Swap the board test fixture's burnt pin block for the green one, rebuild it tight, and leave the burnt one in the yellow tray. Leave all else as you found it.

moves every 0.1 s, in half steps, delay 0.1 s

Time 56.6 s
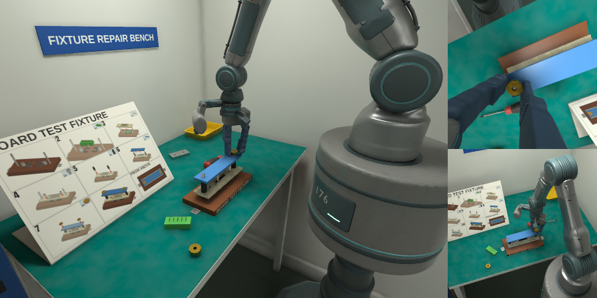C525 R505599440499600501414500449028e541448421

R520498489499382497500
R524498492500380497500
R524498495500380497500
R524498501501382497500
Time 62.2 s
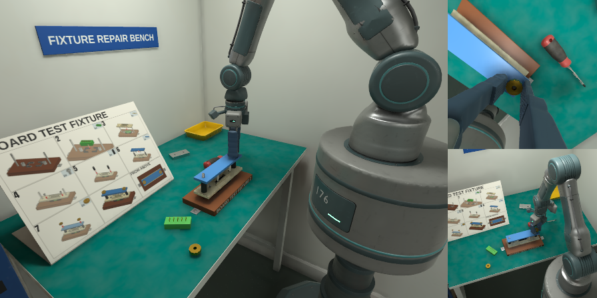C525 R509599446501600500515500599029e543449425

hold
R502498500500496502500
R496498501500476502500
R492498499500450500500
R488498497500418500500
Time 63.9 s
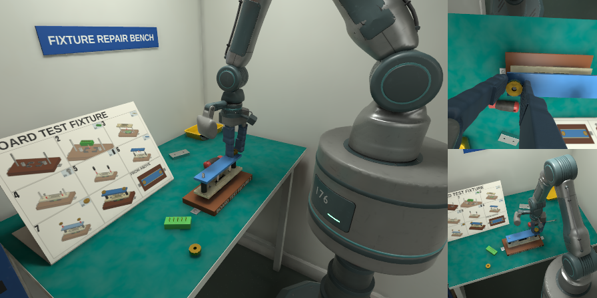C525 R506599439499600500443500418028e542448421

R522498497500382497500
R522498501501382497500
R523498506502382498500
R522498509502380498500
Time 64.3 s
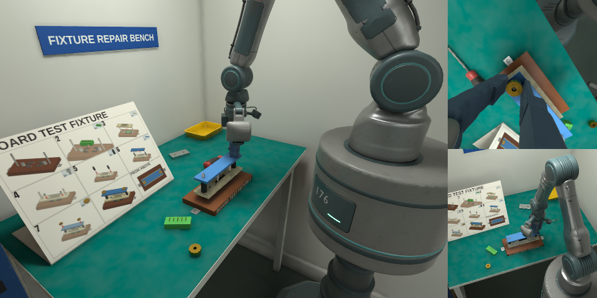C525 R509599439499600499525500403028e543447422

R520496511503380497500
R515496514503382499500
R512496517503382500500
R508498517503382500500
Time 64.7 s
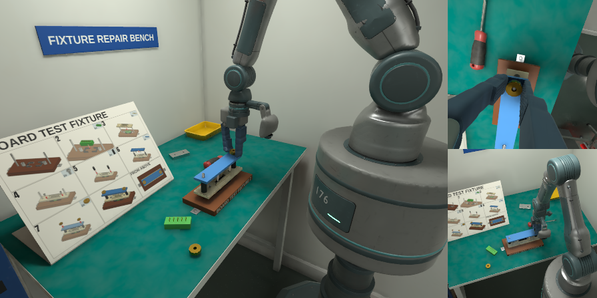C525 R511599441500600499590500456029e544447423

R505498518504382500500
R502498514504380499500
R501498512502384500500
R501498508502404500500
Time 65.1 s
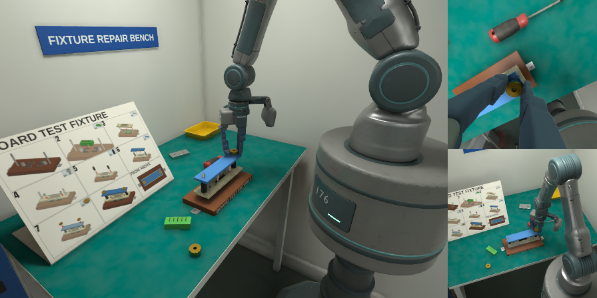C525 R511599444500600499593500538028e544447425

R503498503502430501510
R504498500502462501500
hold
hold
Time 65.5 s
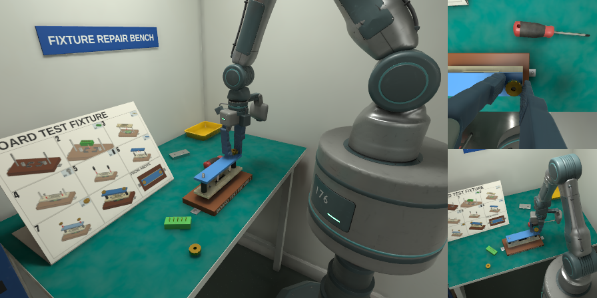C525 R511599445500600500575500566038e544448425

R504498498500504500500
R507498495500524500500
R512496489500550500500
R511496486500580500500
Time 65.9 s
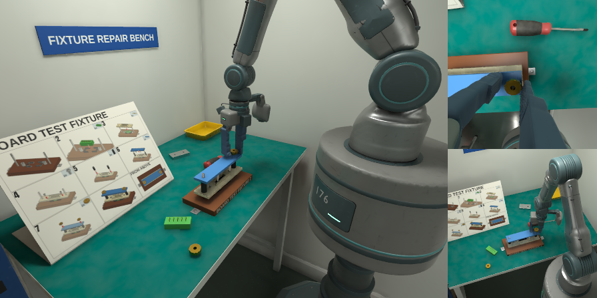C525 R512599444500600500586500551038e545447424

R506498482500604500500
R500498483500616500500
R497498481498618500500
R493498482498618500500
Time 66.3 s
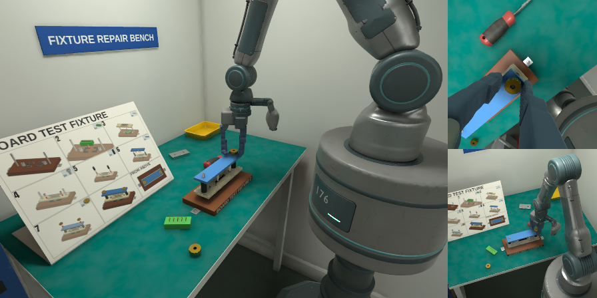C525 R512599441500600500597500475038e544447422

R490498486498620501500
R487498489500620500500
R488498492498618501500
R485498496499618502500
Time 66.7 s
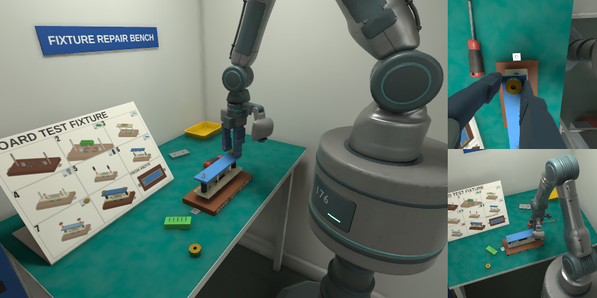C525 R509599438500600500544500410038e542447421

R485496499499618502500
R485498503500618500500
R486498506498618500500
R489498508498618500500
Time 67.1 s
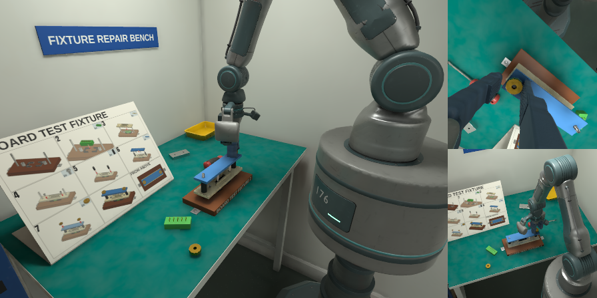C525 R506599439501600500461500408038e541448421

R492498512501618502500
R495498514501618502500
R497498516499618501500
R502496517499618502500
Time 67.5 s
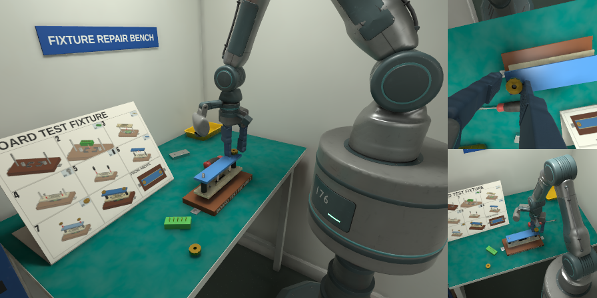C525 R504599442500600500405500470038e541449422

R505496518500618500500
R509498515500618500500
R512498513500618500500
R517498511500618500500
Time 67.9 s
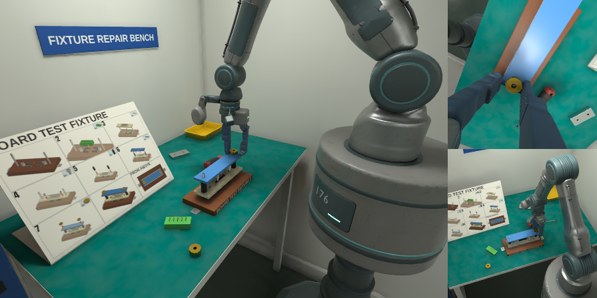C525 R505599445500600499415500553038e542449425

R517498508500618500500
R516498504500618500500
R516498501500614500500
R514498497500594500500
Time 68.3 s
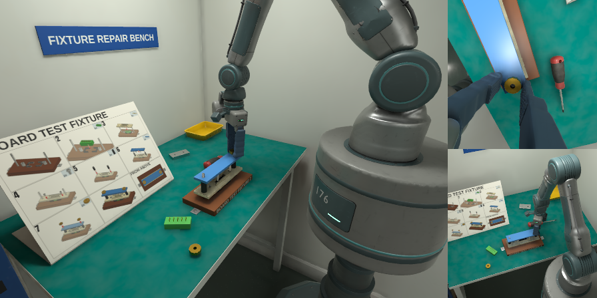C525 R508599447500600499483500599038e543449426

R509498493500568500500
R504498494500538500500
hold
hold
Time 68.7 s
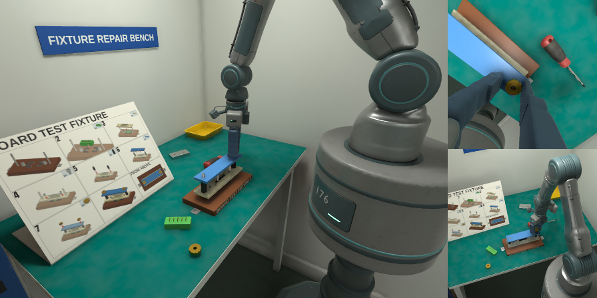C525 R509599446500600500516500599038e543448425

hold
R502498500500498500487
hold
hold
hold
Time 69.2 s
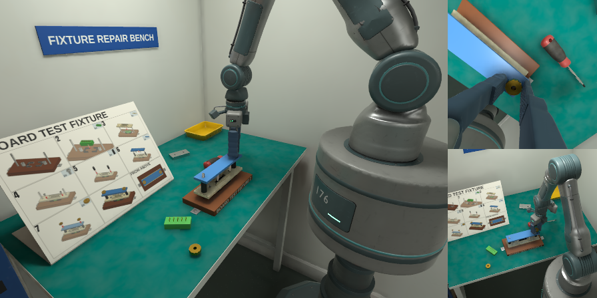C525 R509599446500600500515500599029e543448425

R498498500500488500500
R492498501500466500500
R488498500502434500500
R484498495502404502500
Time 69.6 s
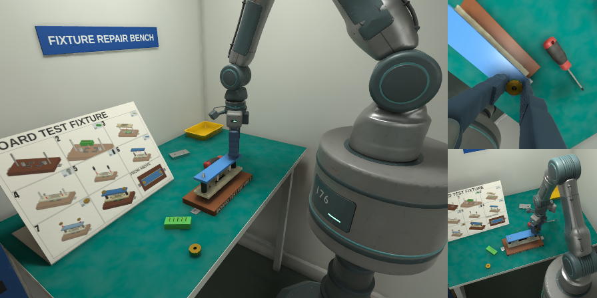C525 R508599446501600499499501600029e542449425

R485498491500388502500
R487498488499382502500
R490498484499380502500
R494498482502380501500
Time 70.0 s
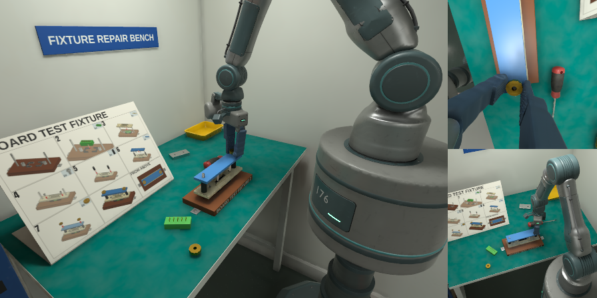C525 R505599445501600500427500569029e541449424

R498496481501382502500
R504496480500382500500
R508498482500380500500
R512498484498380500500
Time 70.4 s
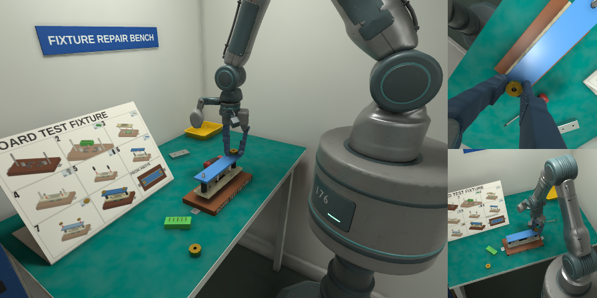C525 R504599442500600501400500490028e541449422

R515498485498380498500
R518498488499382497500
R520496493501380498500
R522496494500380500500
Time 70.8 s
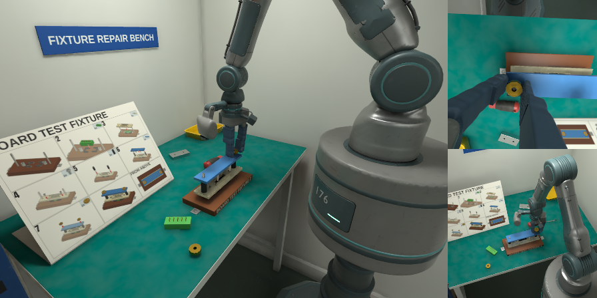C525 R506599439500600500443500418028e542448421

R522496499499382498500
R522498504501382498500
R521498506502382498500
R519496511502382498500
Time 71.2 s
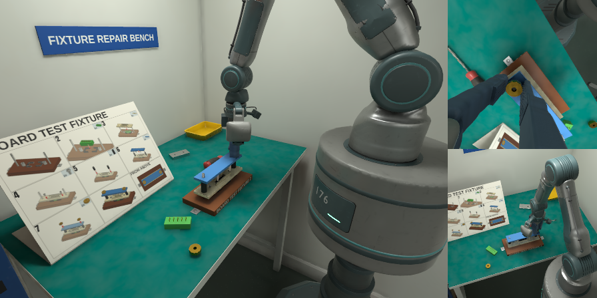C525 R509599439499600500525500403028e543447422

R517496513501382498500
R514496516501380498500
R510498518503380500500
R506498517504382500500
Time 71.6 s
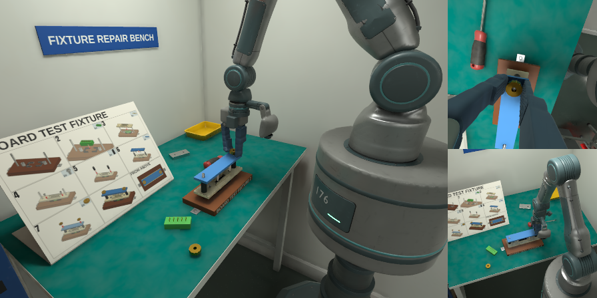C525 R511599441500600499590500456028e544447423

R502498516504382500500
R500496514502382500500
R499496512502394500500
R500498506502416501500
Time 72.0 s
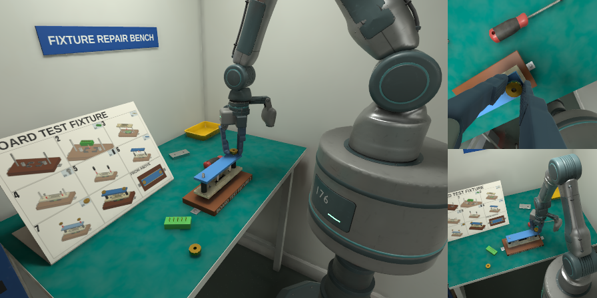C525 R511599444500600499593500538028e544448425

R503498504502446501510
R504498501502474501500
hold
hold
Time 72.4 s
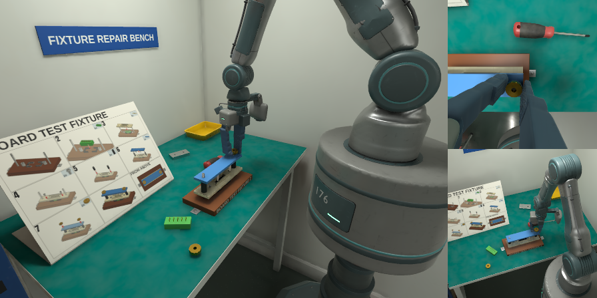C525 R511599445500600500575500566036e544448425

hold
hold
R505496497500514500500
R512496492500536500500
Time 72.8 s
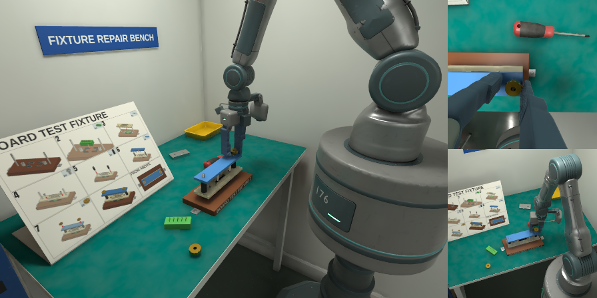C525 R511599445500600500577500563038e544447425

R513498487500566500500
R508498484500594500500
R503498481500612500500
R499498481498618499500
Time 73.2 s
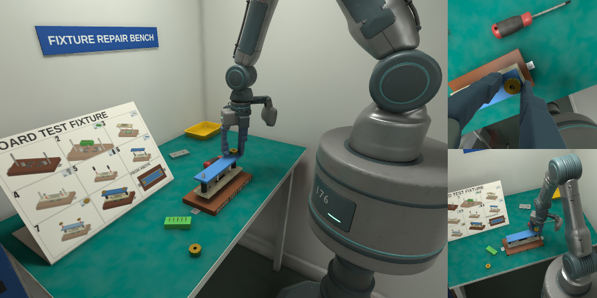C525 R512599442500600500600500507038e544447423

R495498482498618500500
R492498485498618500500
R489498487500618500500
R486498490498618501500
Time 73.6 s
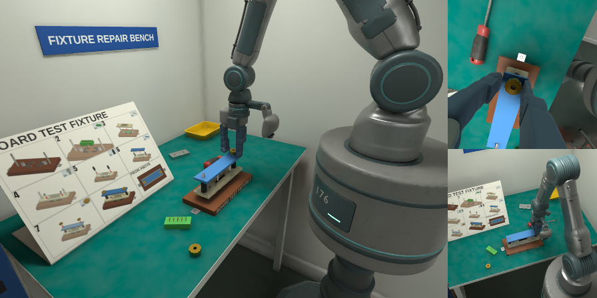C525 R510599439501600500570500429038e543447421

R486496495499618501500
R485496498499620502500
R485498501500620500500
R485498504500618500500
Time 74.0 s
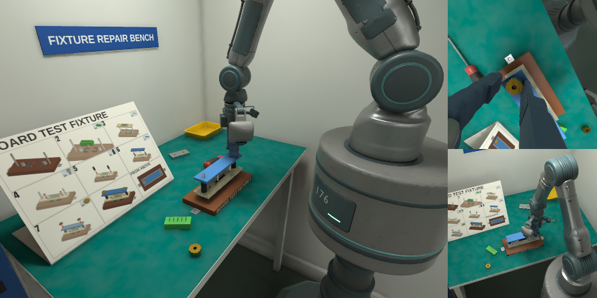C525 R507599439500600500491500400038e542448421

R489498507498618500500
R491498511499618503500
R494498513501618502500
R495498515500618500500
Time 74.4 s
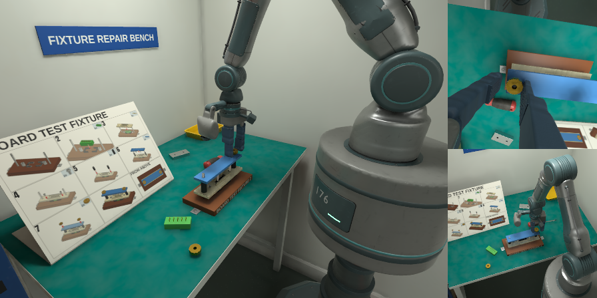C525 R504599441500600500419500441038e541449422

R500498514500618500500
R504498517499618502500
R507496516500618502500
R510496516500618500500
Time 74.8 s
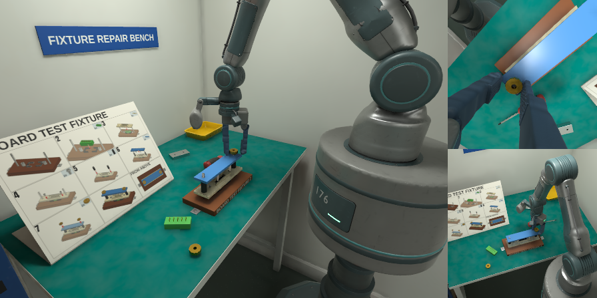C525 R504599444500600499403500523038e541449424

R514498513500618500500
R516498510500618500500
R518498506500618500500
R516498503500618500500
